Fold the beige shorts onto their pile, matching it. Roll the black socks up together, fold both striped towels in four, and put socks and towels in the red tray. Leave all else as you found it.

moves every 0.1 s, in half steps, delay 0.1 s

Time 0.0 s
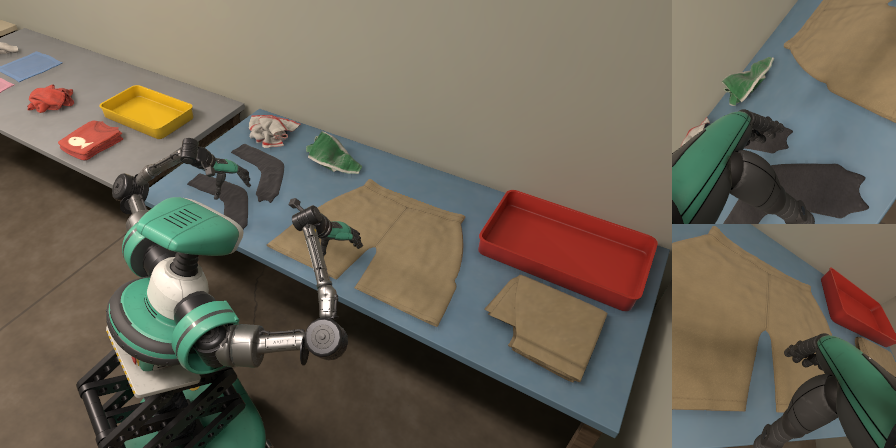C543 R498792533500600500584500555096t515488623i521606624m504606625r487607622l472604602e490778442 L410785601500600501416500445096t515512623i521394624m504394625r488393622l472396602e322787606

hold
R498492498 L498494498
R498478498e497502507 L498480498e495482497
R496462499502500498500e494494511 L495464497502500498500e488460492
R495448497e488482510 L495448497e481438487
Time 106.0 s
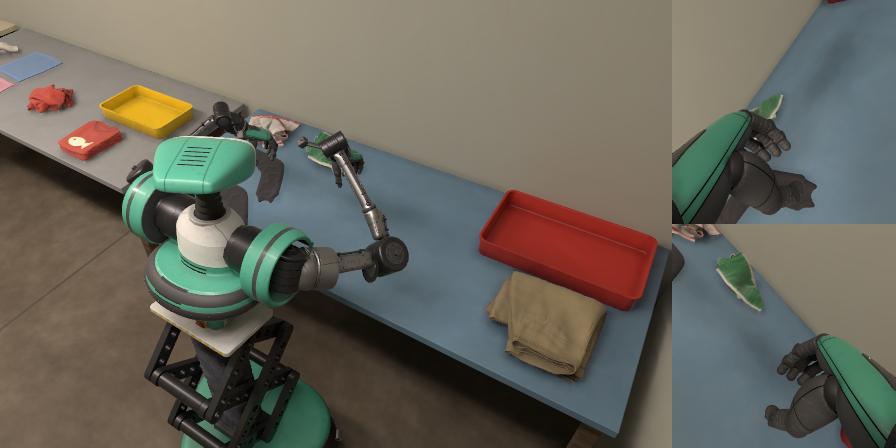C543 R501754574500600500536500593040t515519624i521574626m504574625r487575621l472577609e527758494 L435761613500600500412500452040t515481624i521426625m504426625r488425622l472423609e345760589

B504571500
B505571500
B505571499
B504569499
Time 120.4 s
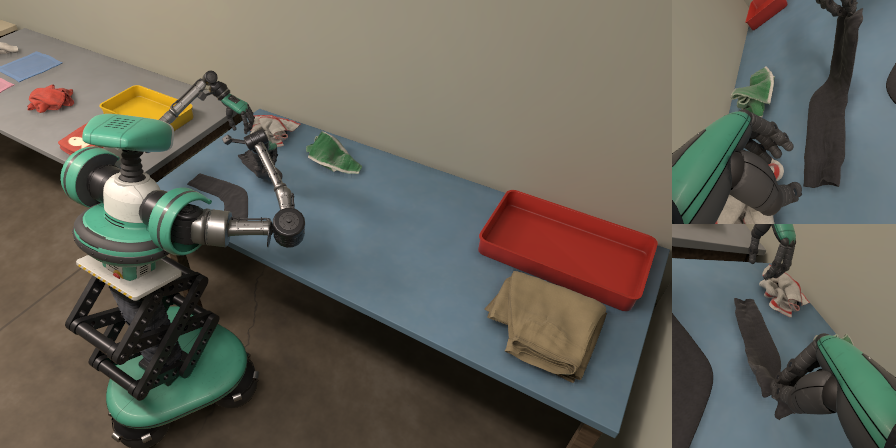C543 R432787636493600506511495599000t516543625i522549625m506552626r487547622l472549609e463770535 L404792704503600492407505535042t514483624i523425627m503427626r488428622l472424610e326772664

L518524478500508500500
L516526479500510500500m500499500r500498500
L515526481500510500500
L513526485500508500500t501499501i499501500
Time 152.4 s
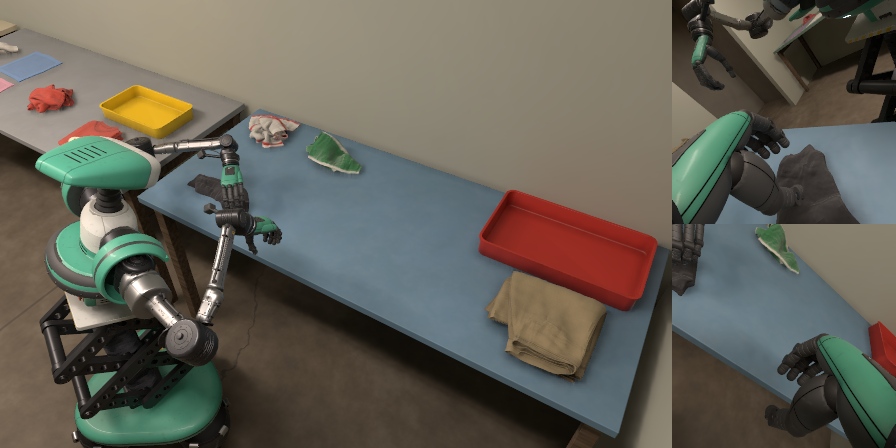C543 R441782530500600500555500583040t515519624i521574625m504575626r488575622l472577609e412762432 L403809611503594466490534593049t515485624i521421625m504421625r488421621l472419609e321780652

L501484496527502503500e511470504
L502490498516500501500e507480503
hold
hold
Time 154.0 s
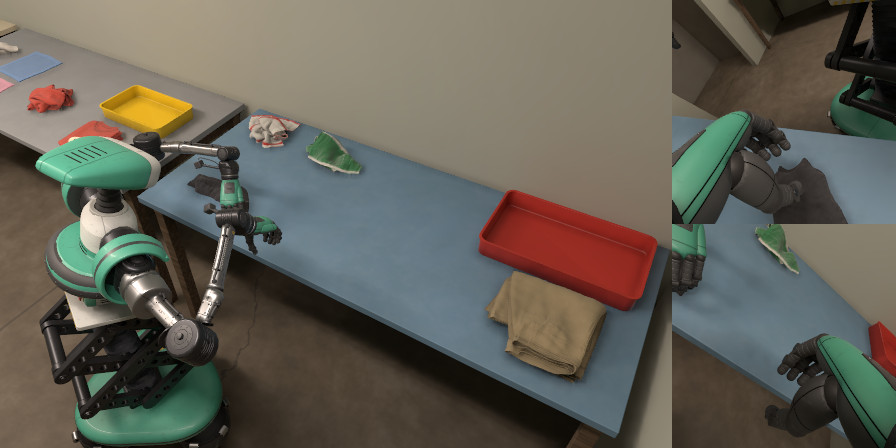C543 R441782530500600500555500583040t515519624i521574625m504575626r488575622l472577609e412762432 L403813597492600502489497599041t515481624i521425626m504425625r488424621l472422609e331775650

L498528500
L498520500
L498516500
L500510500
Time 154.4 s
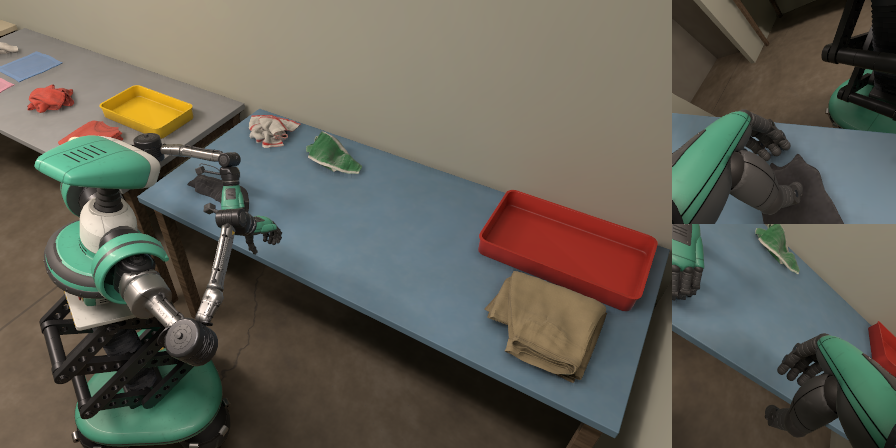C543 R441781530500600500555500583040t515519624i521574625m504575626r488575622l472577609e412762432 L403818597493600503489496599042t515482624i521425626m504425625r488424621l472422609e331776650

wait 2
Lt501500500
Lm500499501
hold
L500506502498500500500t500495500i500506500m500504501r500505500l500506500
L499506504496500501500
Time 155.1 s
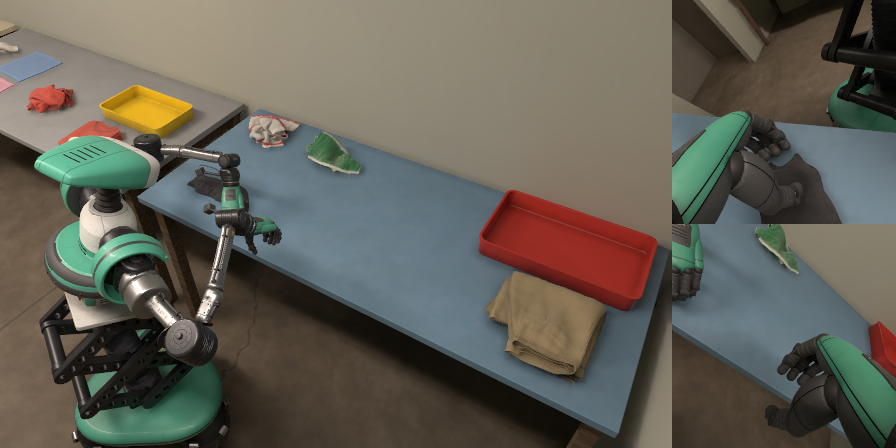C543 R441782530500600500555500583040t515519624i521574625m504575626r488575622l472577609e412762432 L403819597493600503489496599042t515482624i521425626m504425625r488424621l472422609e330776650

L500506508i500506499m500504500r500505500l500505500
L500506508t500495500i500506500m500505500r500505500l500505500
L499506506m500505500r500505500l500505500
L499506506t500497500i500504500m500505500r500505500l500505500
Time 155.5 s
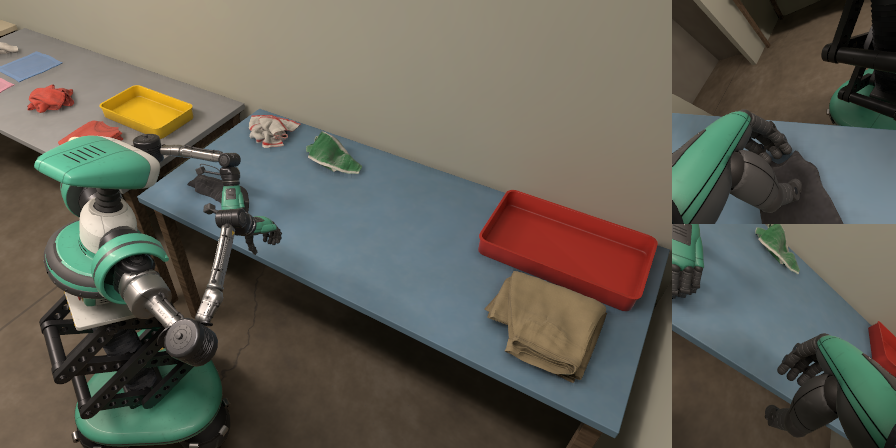C543 R441781530500600500555500583040t515519624i521574625m504575626r488575622l472577609e412762432 L403819598493600502489498599031t515478624i521432625m504430625r488431621l472429609e330776650

L499506506t500497500i500506500m500505500r500505500l500505500
L497506507t500497500i500506500m500505500r500505500l500505500
L497506507t499497501i500506500m500505500r500505500l500505500
L497506507t499497501i500506500m500505500r500505500l500505500
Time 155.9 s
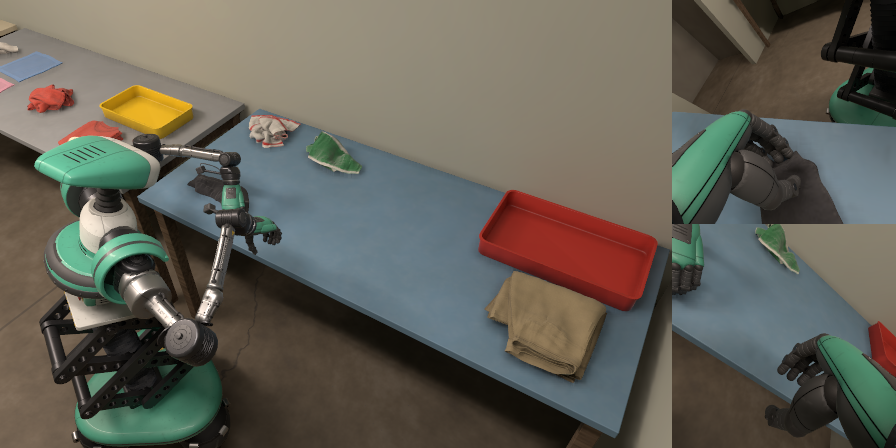C543 R441781530500600500555500583040t515519624i521574625m504575626r488575622l472577609e412762432 L403819599493600502489497599021t516473624i521439626m504437625r488437621l472436609e330776650

L499506506t500497501i500506500m500505500r500505500l500505500
L499506506t500495500i500506500m500505500r500505500l500505500
L499508506t500495500i500507499m500505500r500505500l500505500
L497508507t499494500i500507499m500505500r500505500l500505500
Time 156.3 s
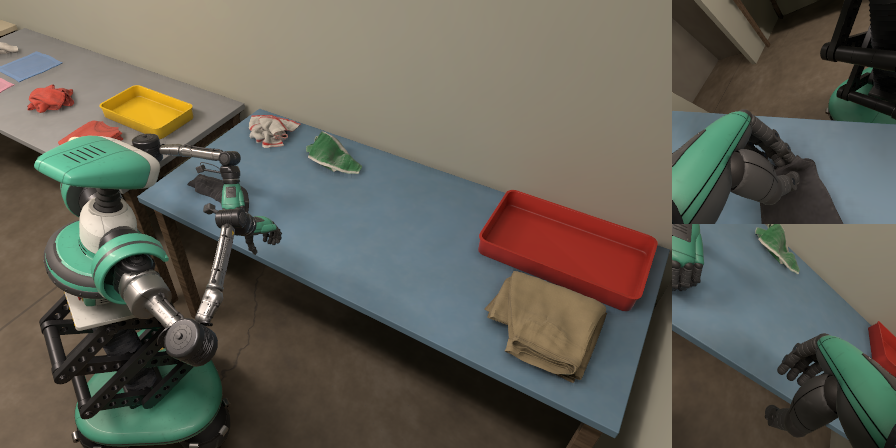C543 R441781530500600500555500583040t515519624i521574625m504575626r488575622l472577609e412762432 L403819601493600502489497599009t516468625i521446626m504443625r488443622l472442609e329776650

L497508507t499494500m500505500r500505500l501505500
L498508509t499494500m500505500r500505500l501505500
Lt500499499i500503499m500506499r500505500l500504500
L499508506t501489497i499508497m500503498
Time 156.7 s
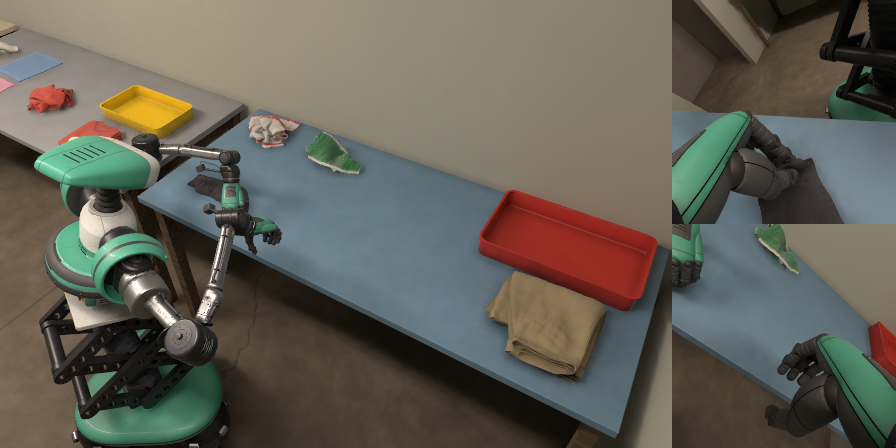C543 R441781530500600500555500583040t515519624i521574625m504575626r488575622l472577609e412762431 L403818601493600502490498599001t515465625i521448626m504448626r487449622l473449609e329776650

Lt503472489i498517493m500507496l500501500
Lt505458478i497524488m501511493
Lt506455474i497527486m501512493
hold
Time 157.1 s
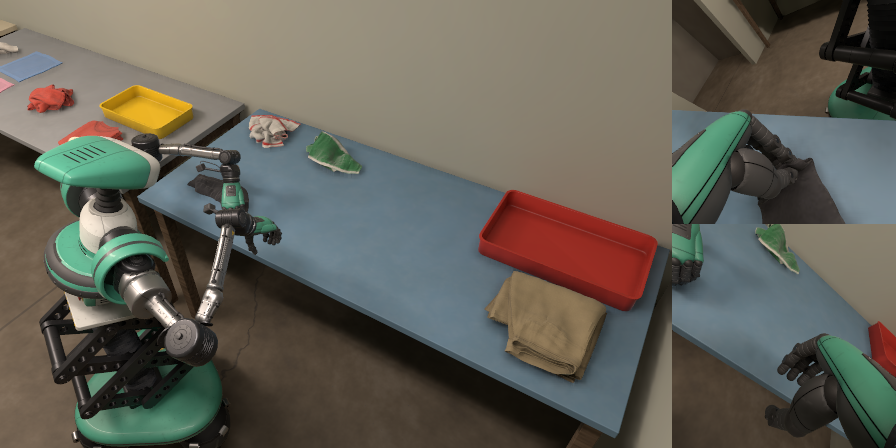C543 R441781530500600500555500583040t515519624i521574625m504575626r488575622l472577609e412762432 L403819602493600502489498599000t516463625i522449626m505450625r487453622l472451609e329776650

hold
L502498489498500500500
L505488481
L506478477498500498500
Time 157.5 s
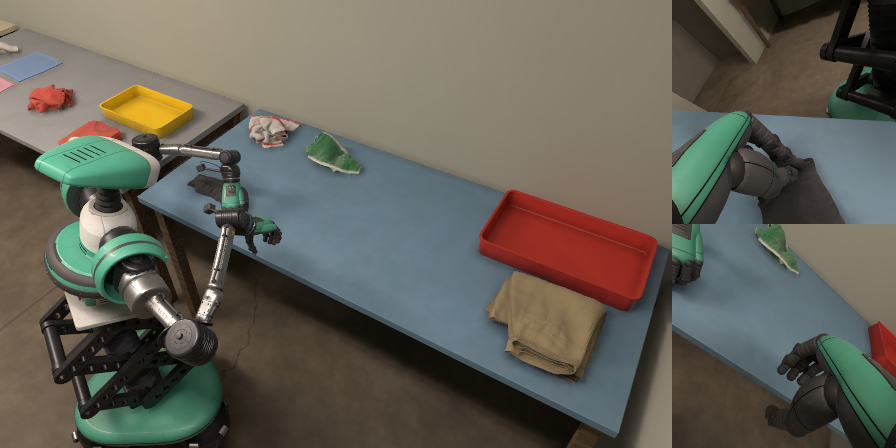C543 R441782530500600500555500583040t515519624i521574625m504575626r488575622l472577609e412762432 L403818601493600501489498599000t516463625i521448626m507449626r487453622l472451609e329776650

L505474481
L504474487497500496500
L503476493
L503476504491500498500
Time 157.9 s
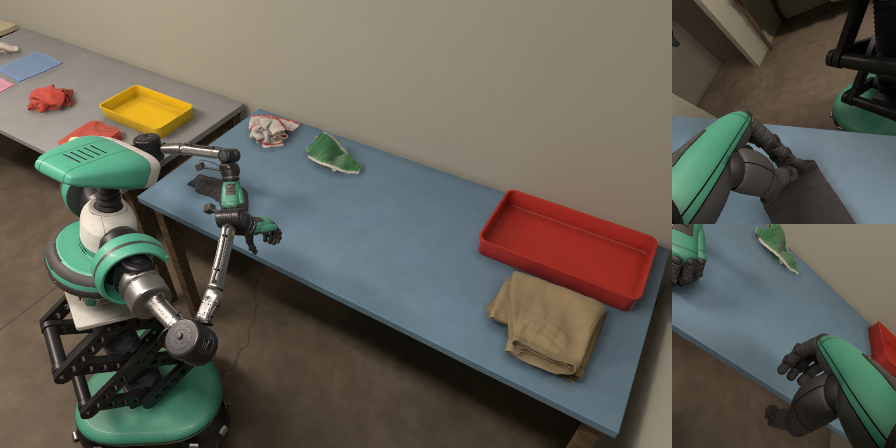C543 R441781530500600500555500583040t515519624i521574625m504575626r488575622l472577609e412762432 L404814598494600500489500599000t516463625i521448626m507449626r487453622l472451609e330776650

L500476510483500497500
L500478520479500496500
L499480527477500496500
L500486531477500496500e479502506
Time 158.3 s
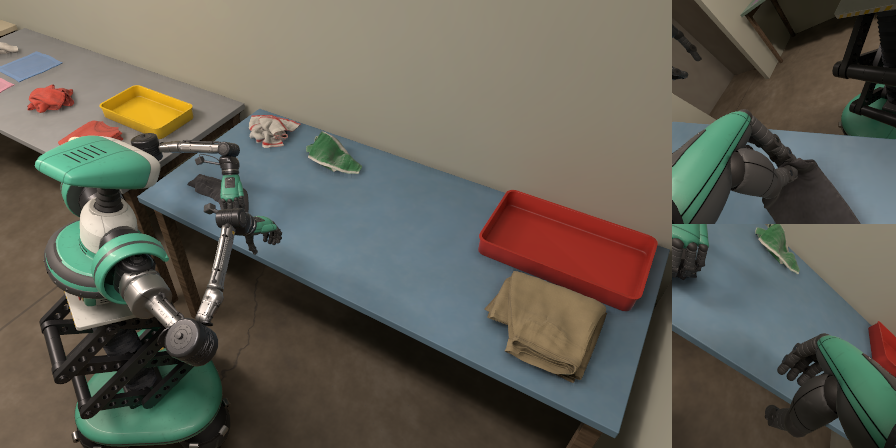C543 R441781530500600500555500583040t515519624i521574625m504575626r488575622l472577609e412762432 L404809600497599489490511599000t516463625i521448626m507449626r487453622l472451609e328776651

L498492531479500496500
L497498529479498496500
L497502527479498496500
L497506527479498496500
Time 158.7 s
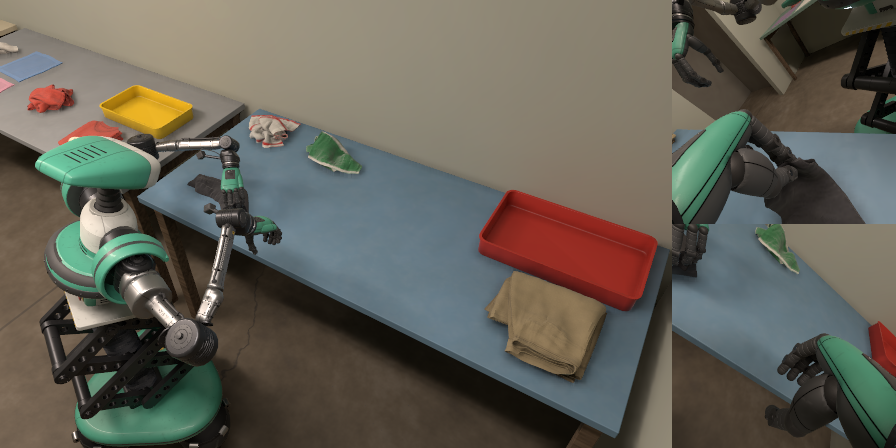C543 R441781530500600500555500583040t515519624i521574625m504575626r488575622l472577609e412762432 L404807605500596474490526596000t516462624i521448626m507449626r487453622l472451609e324777651

L495510529481500495500
L495512529481500495500
L495516529479500498500
L495522529479498498500
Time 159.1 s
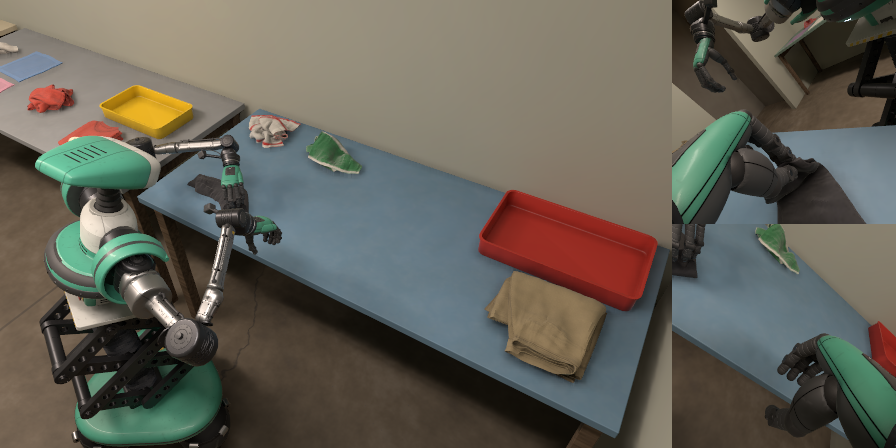C543 R441781530500600500555500583040t515519624i521574625m504575626r488575622l472577609e412762432 L403809610503592460490540591000t516462624i521448626m507449626r487453622l472451609e321780651

L497524527481498495500
L497518517
L497506507496500499500
hold
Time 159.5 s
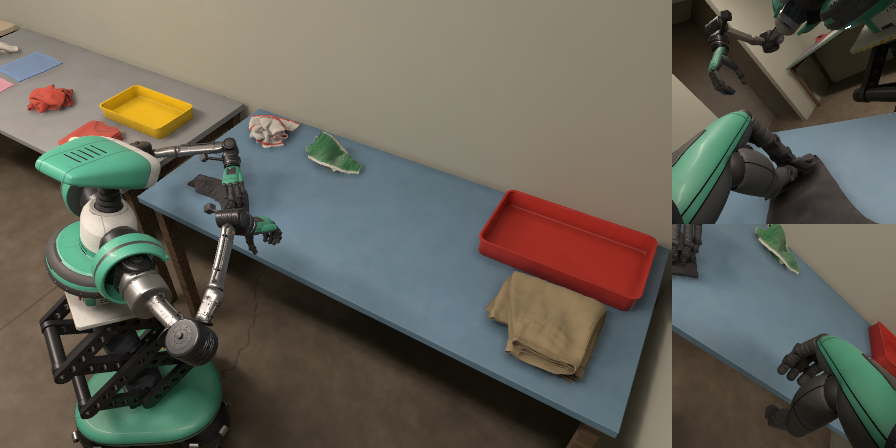C543 R441782530500600500555500583040t515519624i521574625m504575626r488575622l472577609e412762432 L403813615505587451491550586000t516462624i521448626m507449626r487453622l472451609e320784651

L500500500
hold
L500500500
hold
Lt505462479i497525488m498511493r500498500l500498500
L500498500504500501500t502481491i499508496m498500497r500492500l499493501
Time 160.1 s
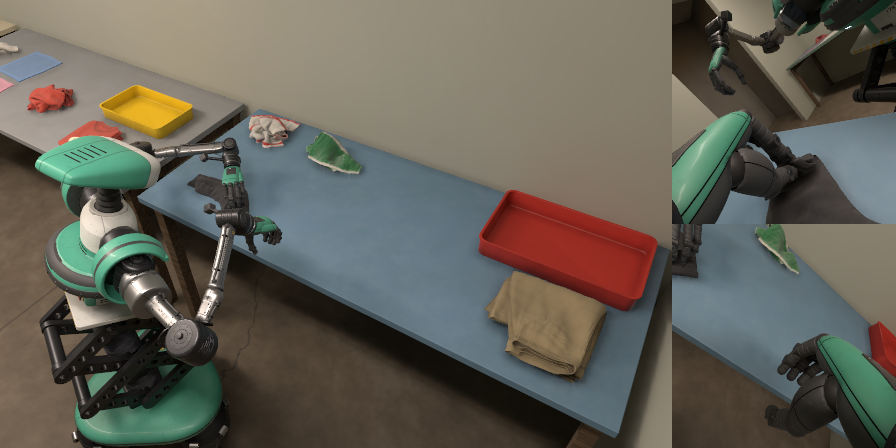C543 R441782530500600500555500583040t515519624i521574625m504575626r488575622l472577609e412762432 L403813615505587451491550586000t516462624i521448626m507449626r487453622l472451609e320784651

L500498502506500501500t500505499i500490499m498487500r499482500l499482501
L500498502506500501500t499515501i499484499m500484500r500478501l500481500
L499500504506500501500t500518501i499484498m500484500r500486500
L499500506506500501500t500512501i500490500m500492500l501493499
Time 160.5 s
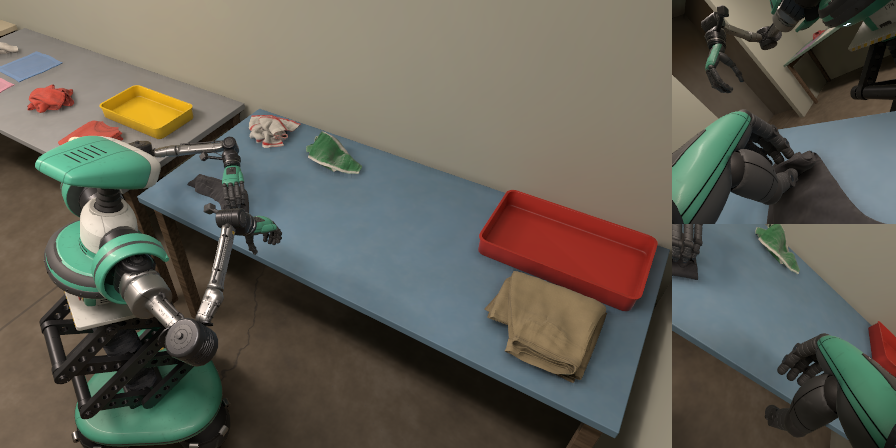C543 R441782530500600500555500583040t515519624i521574625m504575626r488575622l472577609e412762432 L403813615505588454490547588019t515470624i521435625m504435625r487433622l472432610e320783651

L499500506506500501500t500503500i500498500
L499500506506500501500
L497500507506502501500m500501500
L498500509506502501500
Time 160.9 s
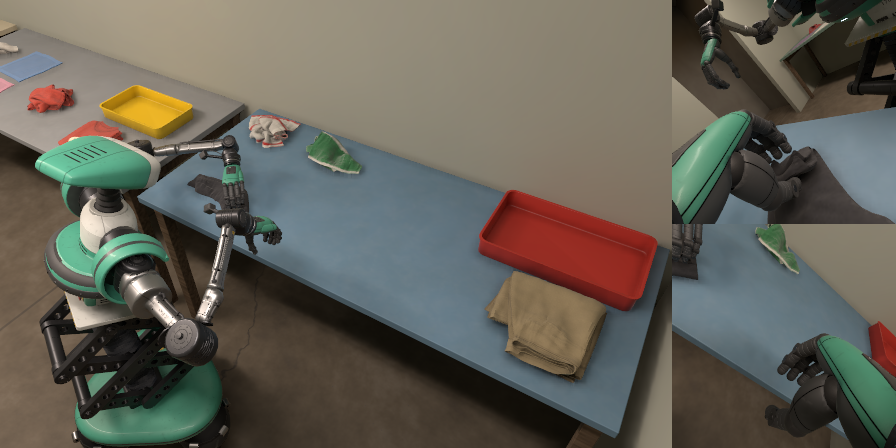C543 R441782530500600500555500583040t515519624i521574625m504575626r488575622l472577609e412762432 L403813617504590458490543590031t515476624i521431625m504430625r487430622l472428609e320783651

L498500509506500501500
L500500510508500500500
L500500510508500500500
L498500511510500500500
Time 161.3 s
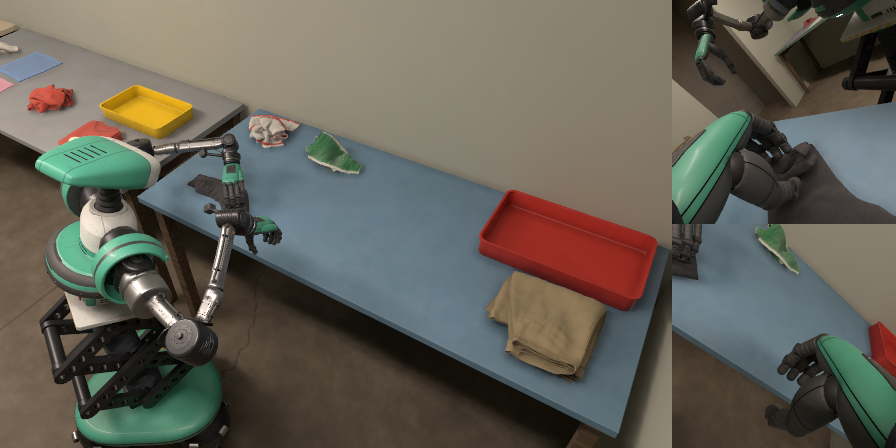C543 R441782530500600500555500583040t515519624i521574625m504575626r488575622l472577609e412762432 L403813619503593462490538592030t515476624i521431625m504431625r487430622l472428609e320782651

L497502515512500500500
L497502519514500501500
L498502521514500501500
L498502523514500501500
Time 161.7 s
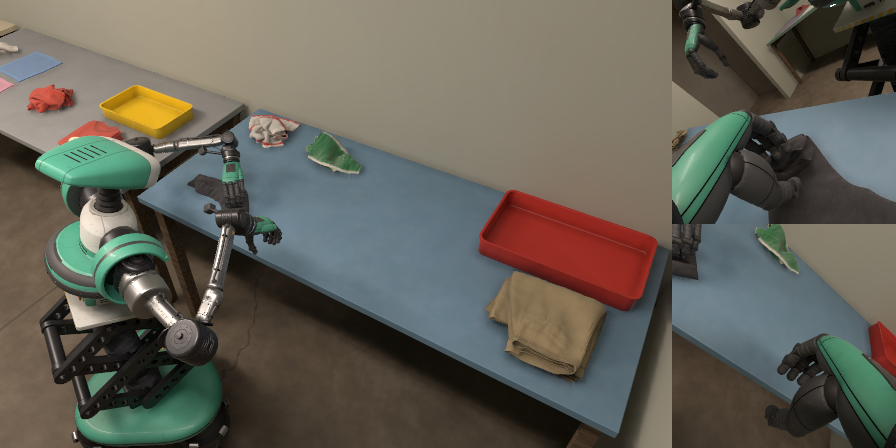C543 R441781530500600500555500583040t515519624i521574625m504575626r488575622l472577609e412762432 L402814622503595470490530595030t515476624i521431625m504431625r487430622l472428609e320780652

L496502523514500501500e501484504
L498502521514500501500
L499500516514500501500
L498500511514500501500
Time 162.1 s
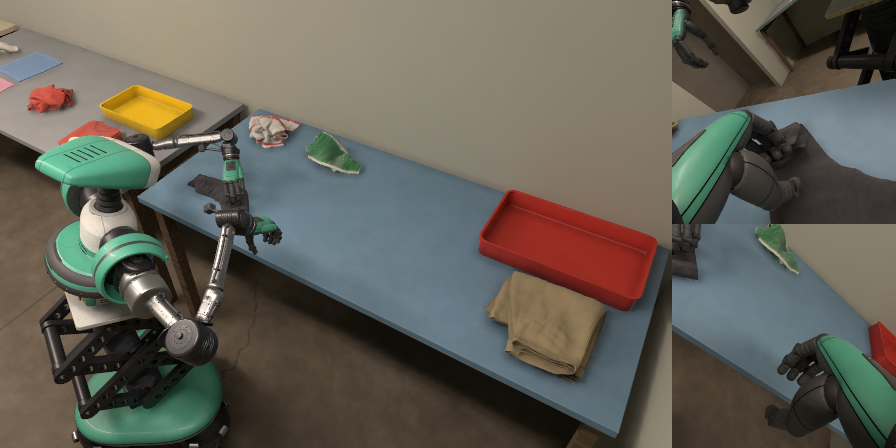C543 R441781530500600500555500583040t515519624i521574625m504575626r488575622l472577609e412762432 L402814627502598480490520597030t515476624i521431625m504431625r487430622l472428609e320778652

L499496504514500501500
L500490500514500501500
L500480498514500501500
L500468498513500502500
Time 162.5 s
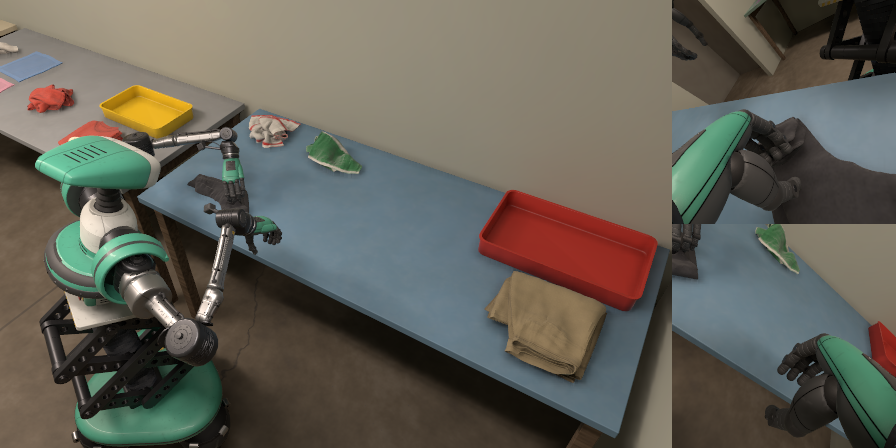C543 R441782530500600500555500583040t515519624i521574625m504575626r488575622l472577609e412762432 L402813628501599490489510599030t515476624i521431625m504431625r487430622l472428609e320776653

L500458498513500502500
L502450498513500502500
L501458496511500502500
hold
